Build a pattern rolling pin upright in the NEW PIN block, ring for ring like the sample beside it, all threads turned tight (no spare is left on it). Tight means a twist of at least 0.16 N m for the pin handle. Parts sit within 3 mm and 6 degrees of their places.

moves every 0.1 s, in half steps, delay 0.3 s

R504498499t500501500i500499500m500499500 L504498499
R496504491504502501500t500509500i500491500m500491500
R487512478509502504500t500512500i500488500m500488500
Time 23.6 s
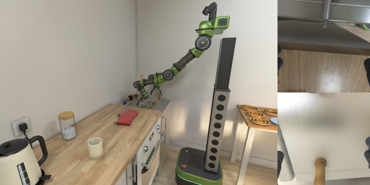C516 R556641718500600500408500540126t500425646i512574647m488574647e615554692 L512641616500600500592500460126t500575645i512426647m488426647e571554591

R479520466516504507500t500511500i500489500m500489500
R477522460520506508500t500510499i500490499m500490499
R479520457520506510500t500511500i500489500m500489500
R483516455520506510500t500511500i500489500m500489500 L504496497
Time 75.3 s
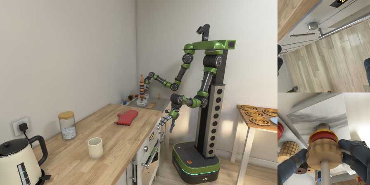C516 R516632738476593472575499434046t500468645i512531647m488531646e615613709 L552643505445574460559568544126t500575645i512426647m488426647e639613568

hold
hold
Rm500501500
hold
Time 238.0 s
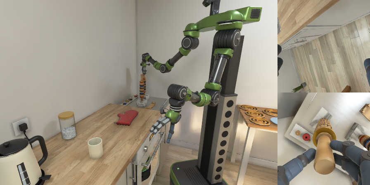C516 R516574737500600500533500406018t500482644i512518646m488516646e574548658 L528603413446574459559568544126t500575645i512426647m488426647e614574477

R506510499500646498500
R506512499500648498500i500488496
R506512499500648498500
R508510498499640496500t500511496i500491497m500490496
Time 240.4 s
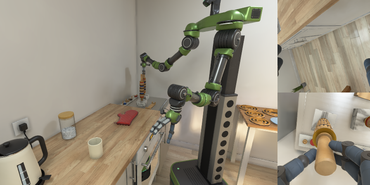C516 R516574737499600500480499402016t500483643i512516645m488515645e569544659 L528603413446574460559568544126t500575645i512426647m488426647e614574477

R508506498499606496500t500504499i500496499m500496499
R509500496499566496500t500499500i500501500m500501500
R507500496t500498500i500502500m500502500
Ri500502500m500502500
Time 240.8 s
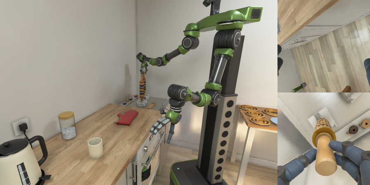C516 R516575737498600500414498449016t500483643i512516645m488516645e561528666 L528603413446574460559568544126t500575645i512426647m488426647e614574477

hold
hold
hold
hold
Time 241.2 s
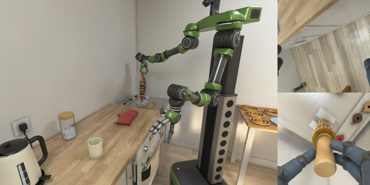C516 R516575737499600500403499474020t500481644i512518645m488518646e559520669 L528603413446574459559568544126t500575645i512426647m488426647e614574477

hold
R502496500500454500500
R502494500500408500500
R504494497502372500500
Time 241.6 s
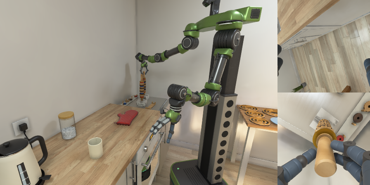C516 R516575737499600500403499475021t500480644i512519645m488519646e559520669 L528603413446574459559568544126t500575645i512426647m488426647e614574477

R504492497502360500500
R504492497502356500500
R504492499502356500500t500496502i500499502m500498501
R502494500502356500500i500498502m500497501
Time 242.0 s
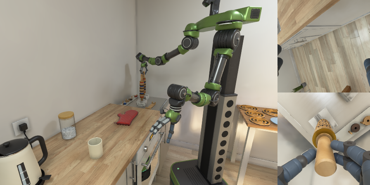C516 R516575737499600499420499440021t500480644i512519645m488519646e562531665 L528603413446574459559568544126t500575645i512426647m488426647e614574477

R502494500502364502500i500497501
R502502500502398502500t500506499i500496499m500496499
R502508500502446502500t500518494i500488495m500488495
R504510499502520500500t500526488i500482492m500482492
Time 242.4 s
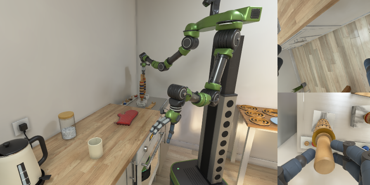C516 R516574737500600499481499402023t500479645i512519646m488518646e569545659 L528603413446574459559568544126t500575645i512426647m488426647e614574477

R506508499500582500500t500521491i500484493m500484493
R505508497500624500500t500517493i500486494m500485494
R506510499500640500500t500516494i500486495m500486495
R506510499500646498500t500515494i500487495
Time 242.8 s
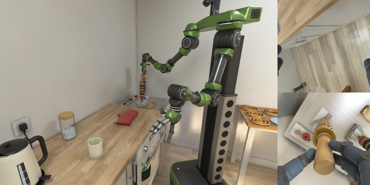C516 R516574737500600500533500406017t500482644i512516646m488515646e573548658 L528603413446574459559568544126t500575645i512426647m488426647e614574477

R506512499500648498500m500487495
R508512498500648498500t500515495i500488496
R508510498499640496500t500511496i500491497m500490497
R507504496499606496500t500504499i500497499m500497499
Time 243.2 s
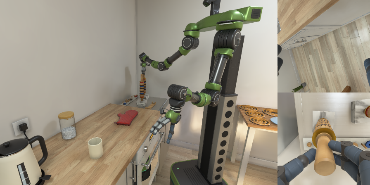C516 R516575737499600500470499405016t500482644i512515645m488515646e567541660 L528603413446574460559568544126t500575645i512426647m488426647e614574477

R507500496499558496500t500499500i500501500m500501500
R506498499502484498500t500498500i500502500m500502500
R506496499502422498500t500498500i500502500m500502500
R506494499502380498500
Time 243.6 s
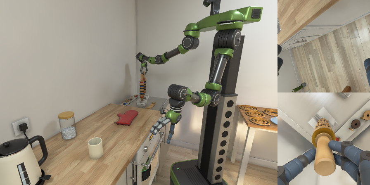C516 R516575737498600500407498463017t500482644i512516645m488515646e560523668 L528603413446574460559568544126t500575645i512426647m488426647e614574477

R505490497502362498500t500499500i500501500
R505490497502358500500
R504492499502356500500t500501502i500498501m500498501
R502494500502356500500
